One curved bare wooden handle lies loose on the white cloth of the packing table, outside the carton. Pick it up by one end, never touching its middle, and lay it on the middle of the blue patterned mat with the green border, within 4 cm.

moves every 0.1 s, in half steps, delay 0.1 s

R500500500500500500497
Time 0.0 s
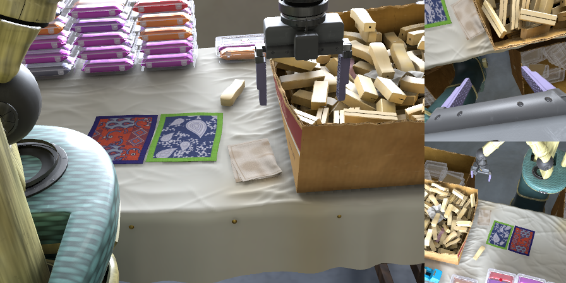C532 R530606446500600500600500500110e477494424

R492498507502498501500
R477498518504494501492
R458498534507490500500
R436496550510484503491
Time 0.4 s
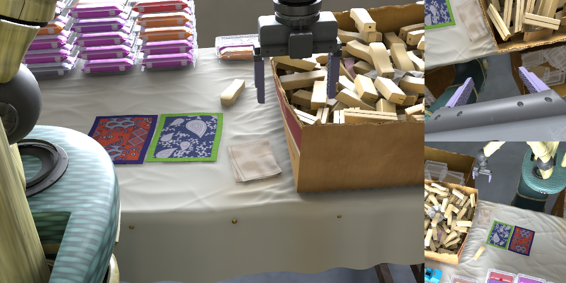C532 R527606449500600503600500503099e476493424

R422494562514480505500
R415494569514478505491
R411494571515478503500
R410494573516478505491
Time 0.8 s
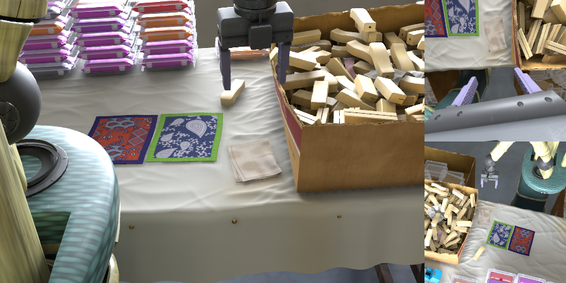C532 R509605463496599512598502518081e469490424

R410494573516478505500
R411494571516478505494
R411492571515478506500
R413492568515478506500
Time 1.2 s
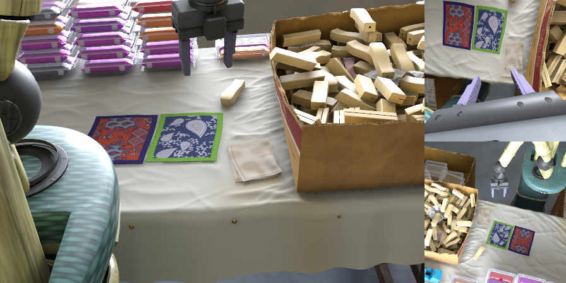C532 R490604478490597522594502534066e464488425

R421494561514480505500
R434496553512484504500
R450496541510488503500
R465498527508490503500
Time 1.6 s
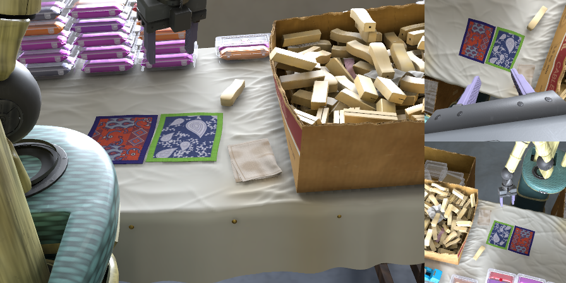C532 R474602491484594529588501547066e462488427

R482498514
R494498505
hold
hold
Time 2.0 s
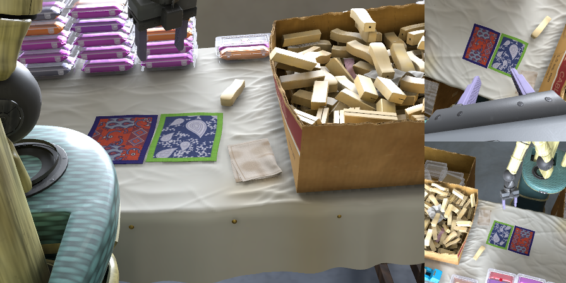C532 R470602494482593531587500550066e462488428

R502502501
R506506512498504499500
R512514524497510498500
R521524543496518499500
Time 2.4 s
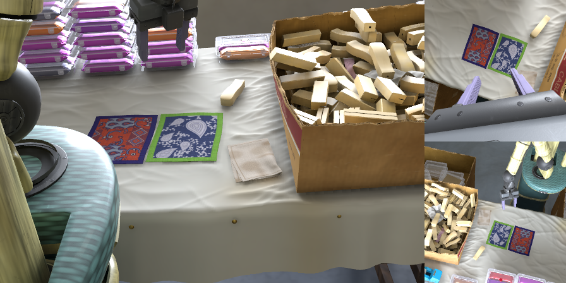C532 R471603495483594530588500548066e462488429

R529534558494524498500
R535540570491530496500
R536542576490532497500
R538544577491534496500
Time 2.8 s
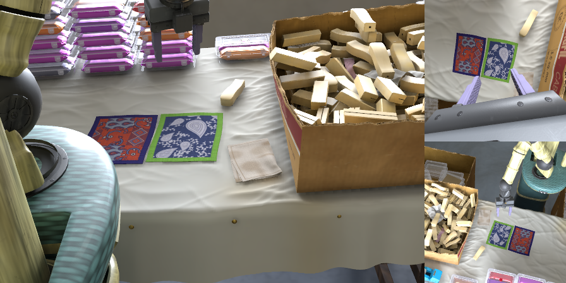C532 R477611508490596527595501530066e464494442

R540546577491534496497
R539546578491534496500
R539546578491534496500
R539548576491534496500
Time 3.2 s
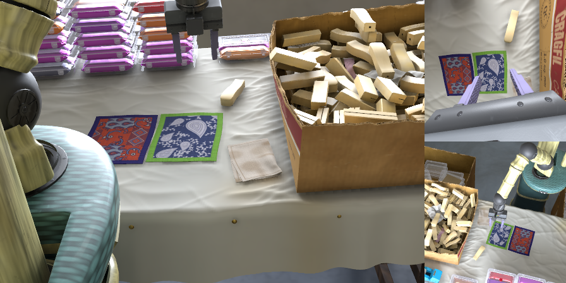C532 R486621525498598522600501505063e462506462

R538552573491534496500
R535552568491532496500
R532552561491530496500
R524550545492526497500
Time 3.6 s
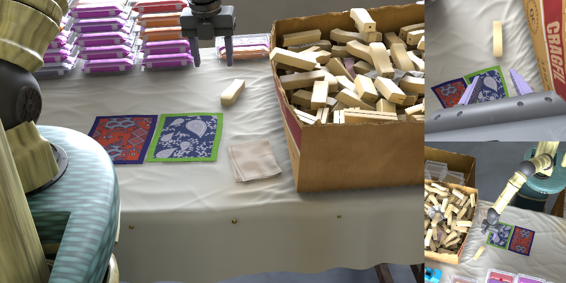C532 R494632541505599513598498481063e459523479

R516548529495520496500
R509538514497516498500
R505526506498510499500
R502514501
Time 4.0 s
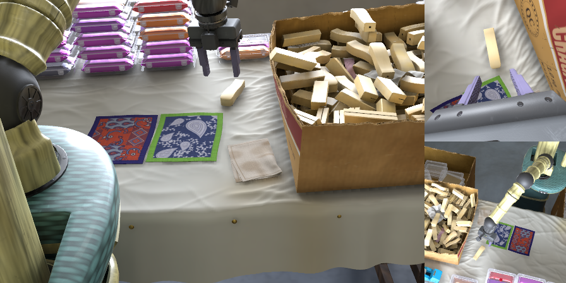C532 R497641547508599508594495467063e458537488

R501504498500502500500
hold
R500498500
hold
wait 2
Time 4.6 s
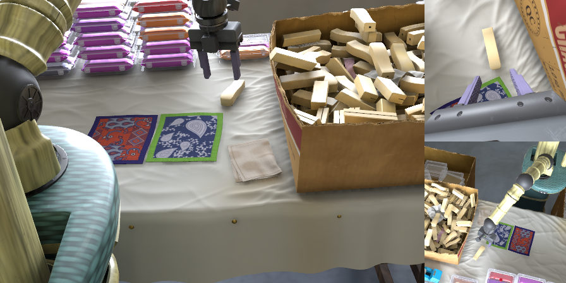C532 R497643547508599508594495466063e458538489

R500498500
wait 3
R501514498
R503530500
R504548501500502500500
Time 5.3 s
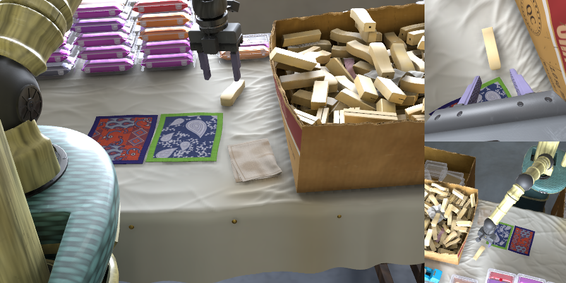C532 R497644547508599508594495466063e458539489

R505556504
R503554502500502500500
R503544502
R502532501
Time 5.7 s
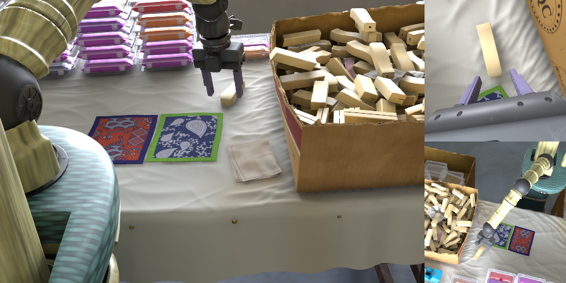C532 R498656547508599507593495464063e460547491

R502522501
R502510501
hold
hold
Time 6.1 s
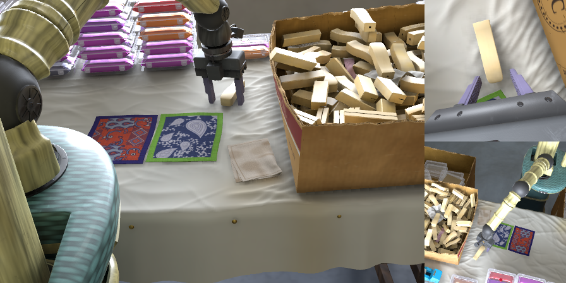C532 R498660548508599508593495464063e461551492

R498498499500500500460
R500500500500500500460
R500500500500500500460
R500500500500500500460
hold
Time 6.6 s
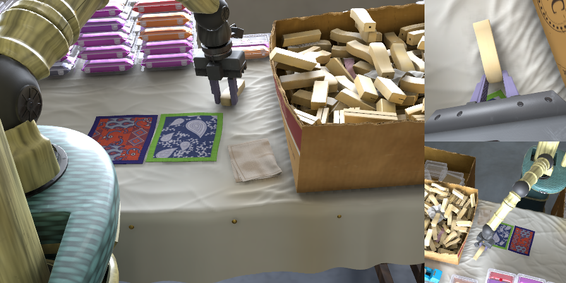C532 R498660548508599508593495464030e461551492

hold
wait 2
R498486499
R495470496
R493450490502500501500
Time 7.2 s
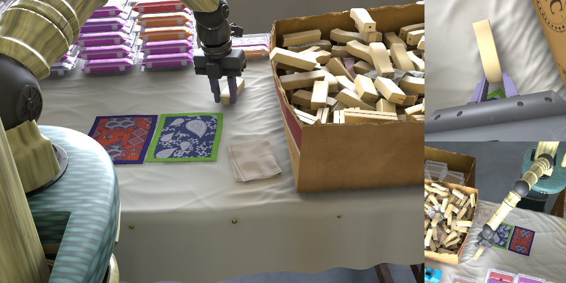C532 R498658547508599508593495464030e460551492

R487440481
R479446467502500504500
R472460457502500507500
R477476461501500506500
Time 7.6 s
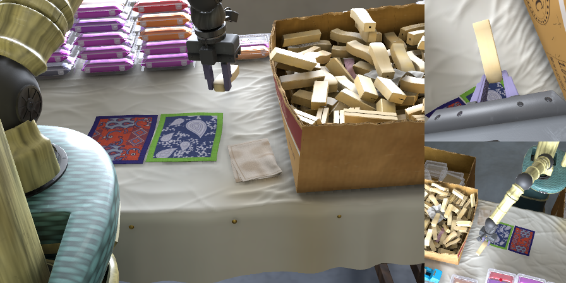C532 R494647542506599509593497464030e459538488

R483488473499500504500
R491496486
hold
hold
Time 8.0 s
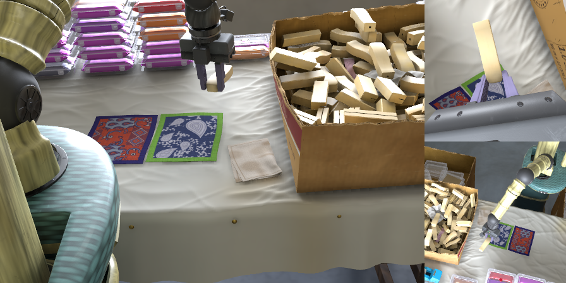C532 R491645537504599509593500464030e459531485

hold
R500500500
R500500500
hold
R500500500
hold
R500500500
hold
R500500497
R492498487
R483498473
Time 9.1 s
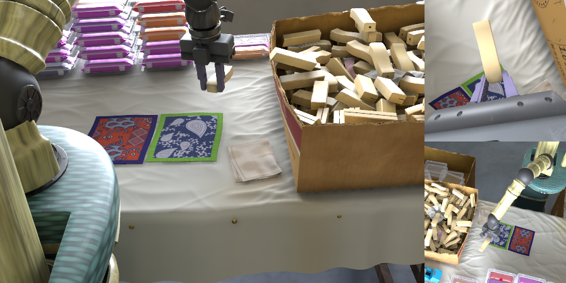C532 R491645537504600509593500464030e459531485

R470498453
R462498437
R454498424
R450500416
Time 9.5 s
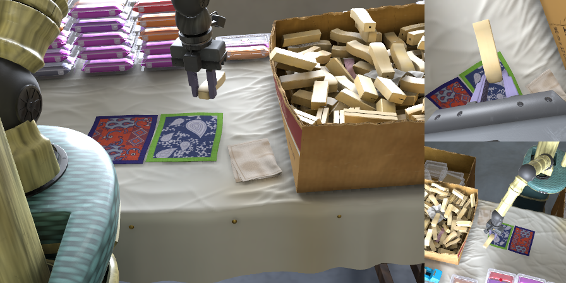C532 R485645528504599510593500464030e457525482

R449508418
R456518425
R467532444
R477544463
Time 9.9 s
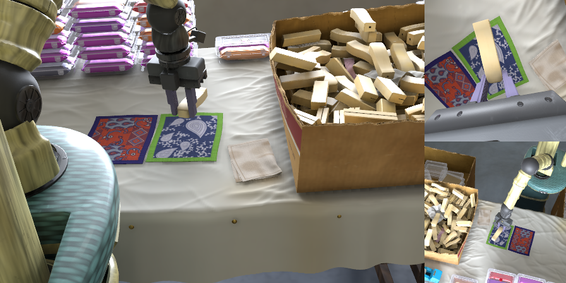C532 R475647510504599509593499464030e456517477

R487548481
R495544494502500501500
R498532499
R502522501
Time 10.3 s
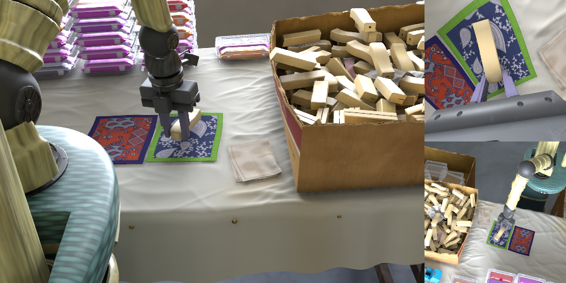C532 R472657505504599509593500464030e460523479

R500510500
hold
hold
hold
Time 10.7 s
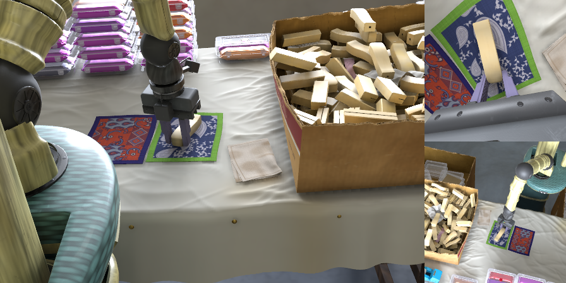C532 R472660505504599510593500464030e461526480

R500500500500500500530
hold
hold
hold
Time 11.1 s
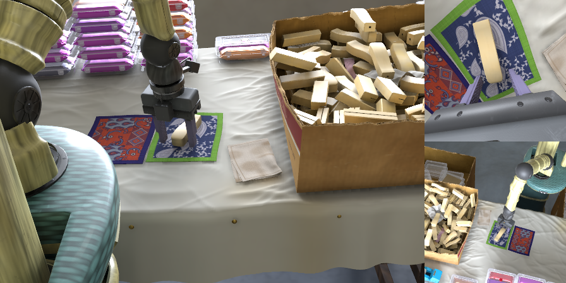C532 R472660505504599510593500464060e461526480

R500490500
R500474500
R501452498
R501428498
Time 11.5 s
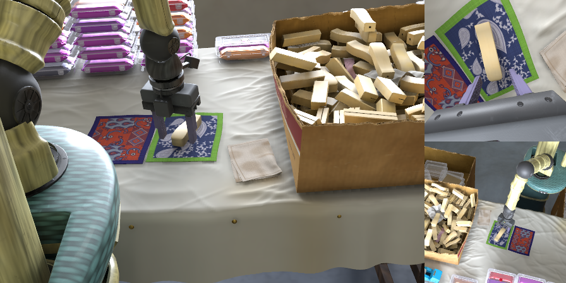C532 R472656505504599510593500464060e461524479

R500412500
R500410500
R500424500
R500448500e467466478
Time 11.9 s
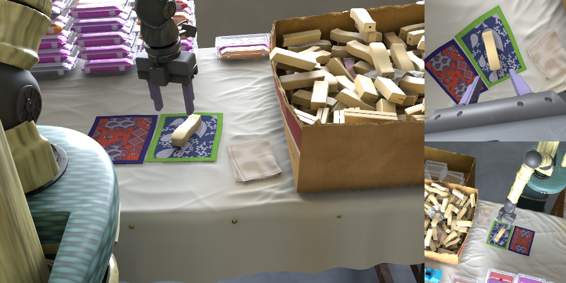C532 R472638505504599510593500464060e454510471

R500470500e477482488
R499488502e491494496
Re498500499
hold
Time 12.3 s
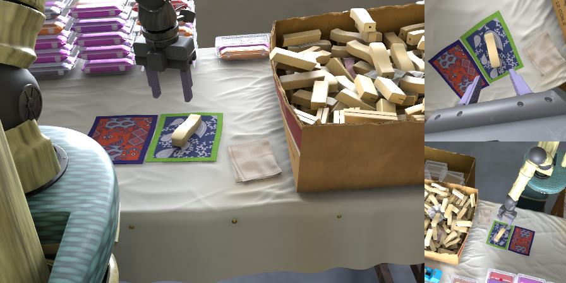C532 R472632505503599510593500464060e449505467

hold
hold
hold
hold
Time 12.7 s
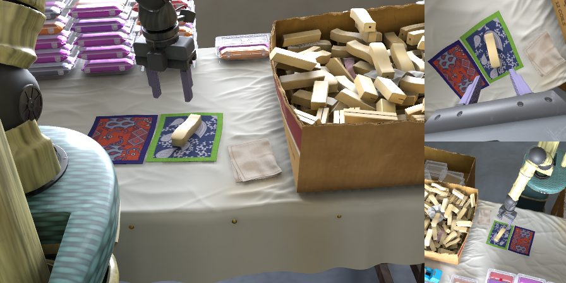C532 R472632505503599510593500464060e449505467

hold
hold
hold
hold
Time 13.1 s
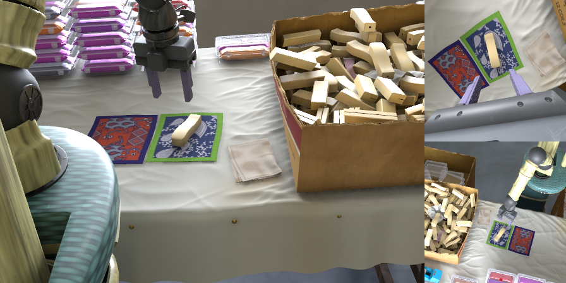C532 R472632505503599510593500464060e449506467

done
